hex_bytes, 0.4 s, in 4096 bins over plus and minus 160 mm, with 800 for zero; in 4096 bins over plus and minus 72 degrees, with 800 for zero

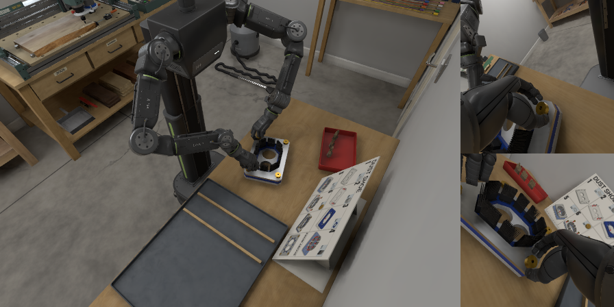R 28 964 705, 0 100 -1, 98 0 -22, 30, tips 13 18 105, 20 60 106, 5 60 105, -8 34 54, -18 33 47. L 87 966 890, 1 100 1, 84 -1 54, 28, tips 13 -19 104, 20 -59 105, 5 -60 105, -9 -34 52, -19 -34 47. Base. Camera 1873, -4 78 63, 100 5 0

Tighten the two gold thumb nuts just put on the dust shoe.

7FB8088448078087FBC5C7F384C8008007B28008007BF80080080080080180181E7F77F184680B8017F9C647F27BE8008008327FD80084280080180E81B80C80F828800800800
